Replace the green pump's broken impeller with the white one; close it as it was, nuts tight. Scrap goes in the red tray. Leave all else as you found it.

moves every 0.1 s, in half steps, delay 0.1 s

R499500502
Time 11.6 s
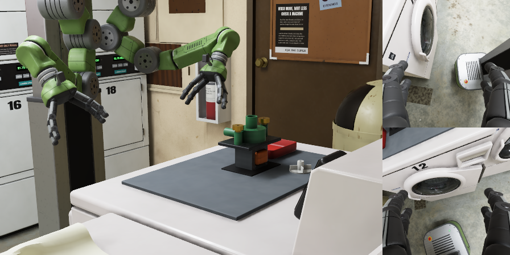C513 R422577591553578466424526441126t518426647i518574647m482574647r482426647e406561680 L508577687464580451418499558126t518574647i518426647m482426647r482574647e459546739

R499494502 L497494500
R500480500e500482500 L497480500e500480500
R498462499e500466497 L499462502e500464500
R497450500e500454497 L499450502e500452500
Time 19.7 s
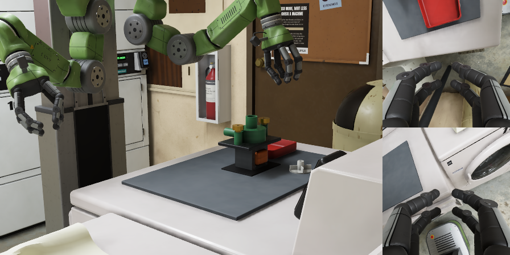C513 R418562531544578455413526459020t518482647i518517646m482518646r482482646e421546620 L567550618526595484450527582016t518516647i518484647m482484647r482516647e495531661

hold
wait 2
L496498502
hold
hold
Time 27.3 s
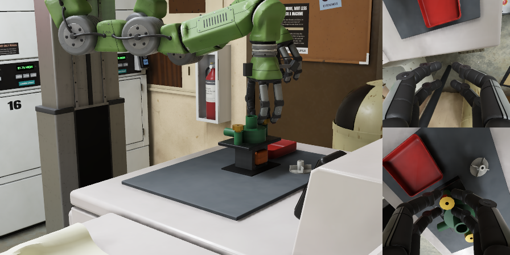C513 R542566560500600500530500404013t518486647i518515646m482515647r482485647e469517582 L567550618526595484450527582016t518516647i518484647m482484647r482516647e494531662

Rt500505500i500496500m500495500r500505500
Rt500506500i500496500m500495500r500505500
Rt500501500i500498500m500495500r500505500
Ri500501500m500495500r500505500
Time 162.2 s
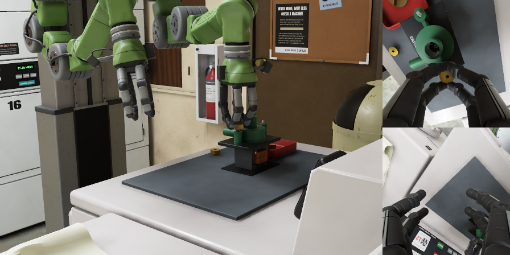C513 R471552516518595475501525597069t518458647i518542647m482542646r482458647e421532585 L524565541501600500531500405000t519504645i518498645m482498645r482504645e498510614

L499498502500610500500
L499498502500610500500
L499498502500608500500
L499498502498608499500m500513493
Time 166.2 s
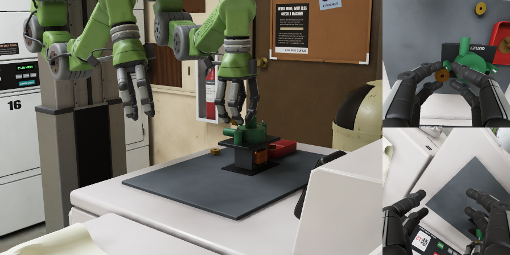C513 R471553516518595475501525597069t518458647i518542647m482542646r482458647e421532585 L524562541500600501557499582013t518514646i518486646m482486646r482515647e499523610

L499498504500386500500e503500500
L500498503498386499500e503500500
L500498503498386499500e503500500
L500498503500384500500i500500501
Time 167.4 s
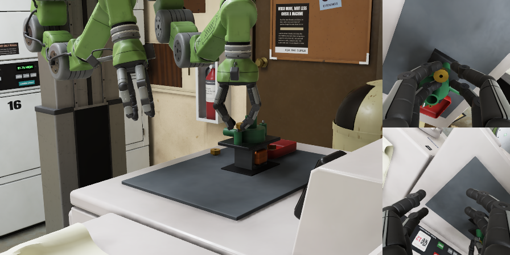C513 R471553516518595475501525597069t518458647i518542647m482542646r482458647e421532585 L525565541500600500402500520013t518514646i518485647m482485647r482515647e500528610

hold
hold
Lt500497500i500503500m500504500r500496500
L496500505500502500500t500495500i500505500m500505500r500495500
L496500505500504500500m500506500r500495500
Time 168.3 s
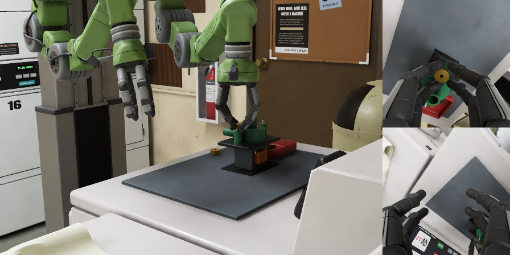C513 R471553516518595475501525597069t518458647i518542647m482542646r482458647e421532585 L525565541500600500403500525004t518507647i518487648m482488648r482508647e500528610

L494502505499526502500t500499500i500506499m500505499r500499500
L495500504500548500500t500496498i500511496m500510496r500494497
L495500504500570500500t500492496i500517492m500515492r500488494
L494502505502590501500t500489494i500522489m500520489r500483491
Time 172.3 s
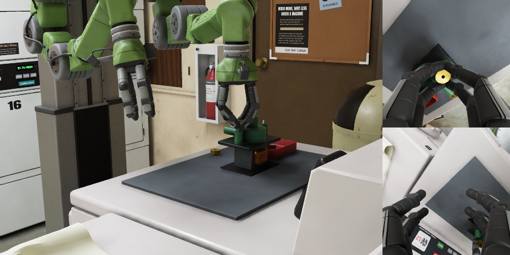C513 R471553516518595475501525597069t518458647i518542647m482542646r482458647e421532585 L524565542500600500400500491000t519504645i518491646m482494646r482505646e498510614

L499488502500444500500t500507501i500493501m500491501
L499492504500414500500m500493501
L498496506500394500500i500498500
L499498504500384500500i500499500
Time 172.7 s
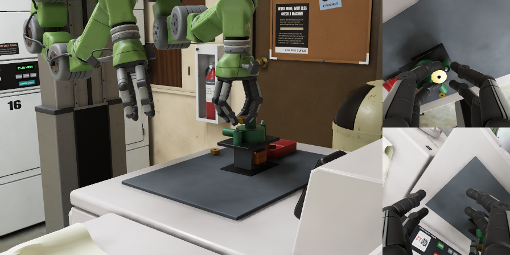C513 R471553516518595475501525597069t518458647i518542647m482542646r482458647e421532585 L524562541500600500410500456013t518514646i518484647m482485647r482514646e498510613

L500500503500382500500m500499500
L500498503500382500500
L500498503500382500500i500501500m500501500
L500498503500384500500m500502500
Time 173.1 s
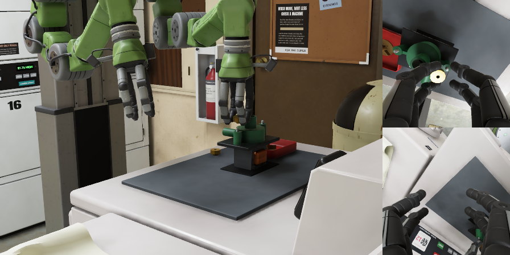C513 R471553516518595475501525597069t518458647i518542647m482542646r482458647e421532585 L524562541500600500473500404014t518514646i518484647m482482647r482514647e498515612

L499500504500384500500m500503499
L498498503500382500500i500501500m500503499
L498498503501382498500m500503499
L500498503501384498500m500503500
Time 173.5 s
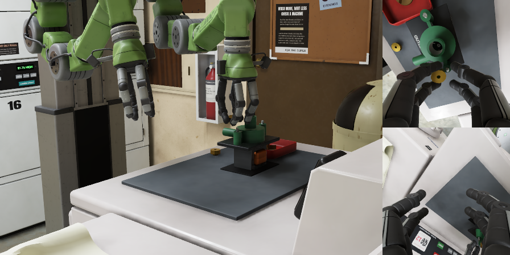C513 R471553516518595475501525597069t518458647i518542647m482542646r482458647e421532585 L524562541500600500554500416013t518514646i518485647m482484647r482514647e499519612

L500498503500384500500
L500498503500382500500
L500498503500382500500e502504497
L499500504500382500500
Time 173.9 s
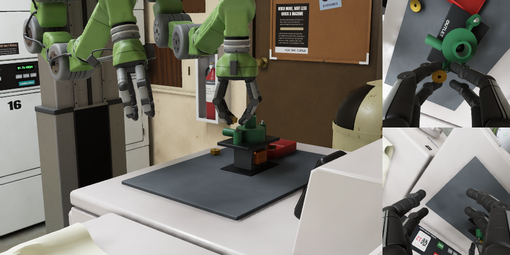C513 R471553516518595475501525597069t518458647i518542647m482542646r482458647e421532585 L524562541500600501599500484013t519514646i518486647m482486647r482514647e499522610

L499498504500382500500e502502497
L499498504500382500500e502500497
L500496503500382500500e503496500
L500498503500382500500e502500501
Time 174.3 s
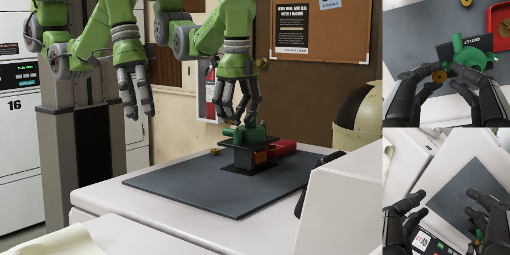C513 R471553516518595475501525597069t518458647i518542647m482542646r482458647e421532585 L524562541500600501577500564013t519514646i518485647m482486647r482514647e499523610

L500498503498384499500e503502500
L499498504498382499500m500499500e503502500
L499498504500382500500e500500500
L499498504500382500500e501498498
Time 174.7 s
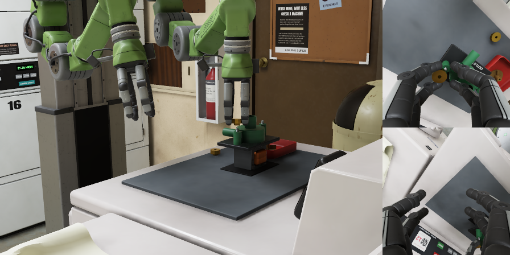C513 R471553516518595475501525597069t518458647i518542647m482542646r482458647e421532585 L524562541500600500503500600013t519514646i518485647m482486647r482514647e499523610

L499500504500382500500i500501500
L499502502500382500500e501508498
L499508502498386499500
L499514504498406499500
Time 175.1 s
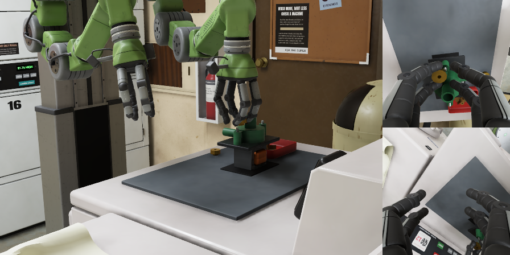C513 R471553516518595475501525597069t518458647i518542647m482542646r482458647e421532585 L524563541500600500427500569012t519514646i518486647m482485647r482514647e499524610

L499516504500430500500m500500499
L500510503499460502500
Li500499500
hold
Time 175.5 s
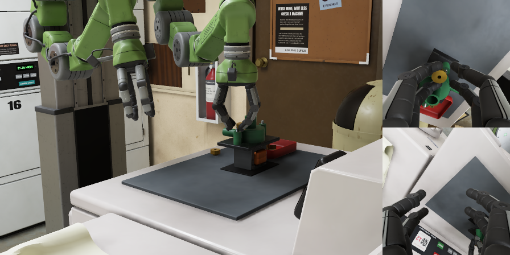C513 R471553516518595475501525597069t518458647i518542647m482542646r482458647e421532585 L524566541500600500403500523012t518514646i518486647m482485646r482514647e499528610

L499498504
hold
Lt500496500i500505500m500503501r500496500
L499498504500502500500r500495500
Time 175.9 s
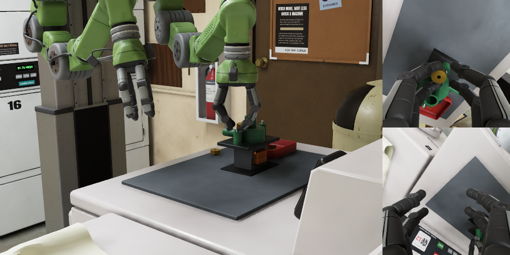C513 R471553516518595475501525597069t518458647i518542647m482542646r482458647e421532585 L524566541500600500402500522013t519514646i518485647m482485646r482514647e499528610

Lt500495500i500505500m500504501r500495500
L500498503501504498500t500495500i500506500m500505500r500495500
L499500502501506498500t500496500i500506500m500506500r500495500
L498500503500510500500t500495500i500506499m500506499r500495500
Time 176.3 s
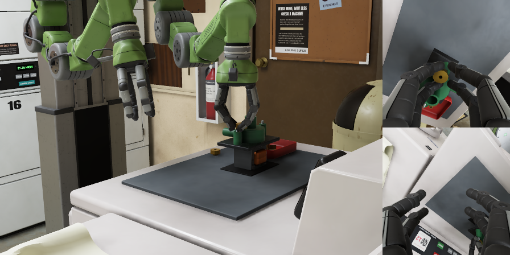C513 R471553516518595475501525597069t518458647i518542647m482542646r482458647e421532585 L524566541500600500403500524001t519508646i518491647m482489647r482508647e499528610

L498500503499514502500t500499500i500503499r500499500
L496500502500520500500t500496498i500508496m500508496r500494497
L496500502500532500500t500492496i500515493m500514494r500489494
L495500504500554500500t500491496i500517493m500516493r500486494
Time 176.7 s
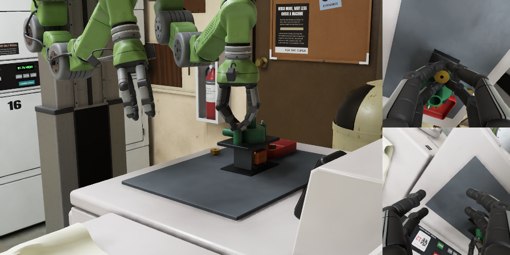C513 R472553516518595475501525597069t518458647i518542647m482542646r482458647e421532585 L525566541500600500406500533000t519506646i518492647m482491647r482505646e499527610

L495500504499576502500t500497499i500507498m500507498r500496499
L496498502500594500500t500498499m500506498r500497499
L496500502500606500500
L495500504500610500500i500506497m500506497
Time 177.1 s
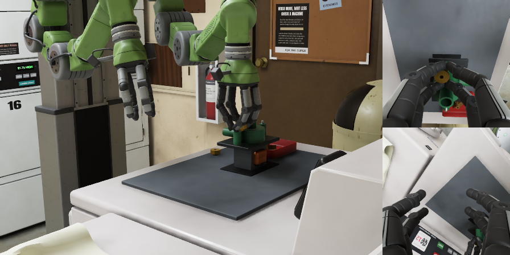C513 R472553516518595475501525597069t518458647i518542647m482542646r482458647e421532585 L525566541500600500432500574000t519505646i518493647m482491647r482504646e499526610

L495500504502612501500
L495500504502612501500
L495500504500612500500
L495500506500612500500t500498499
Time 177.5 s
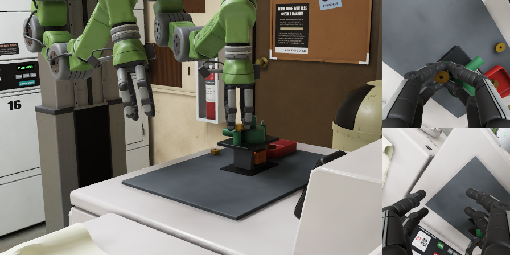C513 R471553516518595475501525597069t518458647i518542647m482542646r482458647e421532585 L525566540500600500504500600000t519506646i518493647m482491647r482504646e499523611

L498500506500612500500
L501500506500610500500
L502500504500610500500
L502500504500610500500
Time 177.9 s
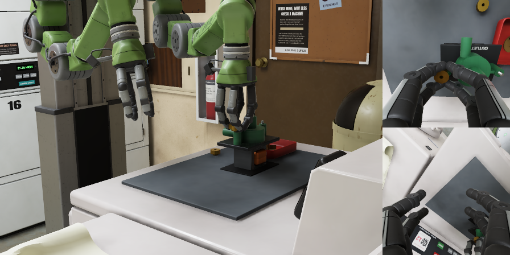C513 R471552516518595475501525597069t518458647i518542647m482542646r482458647e421532585 L524566541500600500575500566000t519506646i518493647m482491647r482504646e499521612

L501500506500610500500
L501498506500610500500i500505498
L500498503500610500500
L500498503500610500500
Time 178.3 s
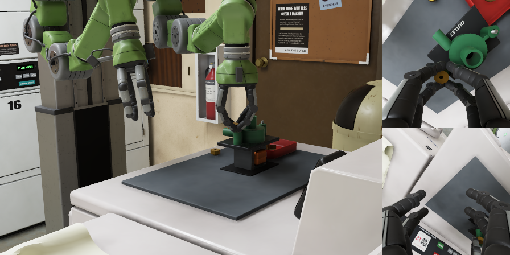C513 R471553516518595475501525597069t518458647i518542647m482542646r482458647e421532585 L524566541500600500600500493000t519506646i518493647m482491647r482504646e498518613

L500498503500610500500
L500500503500610500500
L500498503500610500500
L500498503498608499500
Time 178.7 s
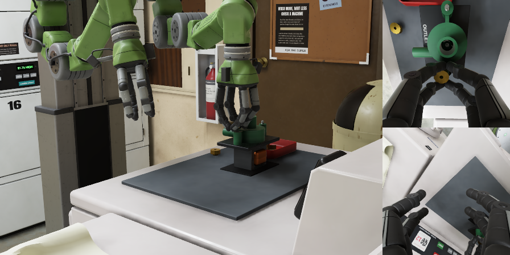C513 R471553516518595475501525597069t518458647i518542647m482542646r482458647e421532585 L524566541500600501565501424000t519506646i518493647m482491647r482504646e498514613

L500498503498610499500
L498500503500610500500r500497499
L498500503500610500500e501494498
L500500503499610502500t500498498r500497498e503504500
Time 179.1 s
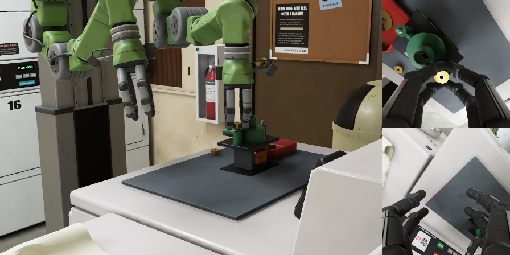C513 R471553516518595475501525597069t518458647i518542647m482542646r482458647e421532585 L524566541500600500493500400000t519506646i518494647m482491647r482504646e498511613

L502500504499610502500
Re501498498 L500498503500610500500e501502498
L500500503500610500500t500498499
L499500502500610500500i500504498m500505498r500497499
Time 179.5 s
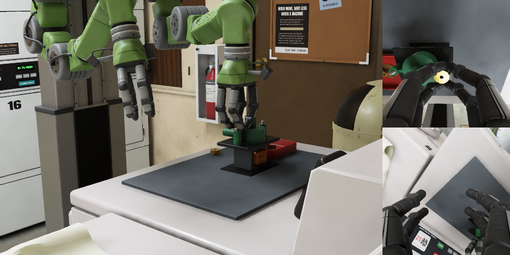C513 R471552516518595475501525597069t518458647i518542647m482542646r482458647e421532585 L524566541500600500424500435000t519507646i518494647m482492646r482504646e498511614

L499498502500594500500
L499500502500554500500
L502502501499518502500t500495498i500510496m500506497r500491496
Lt500491496i500516492m500512493r500486492
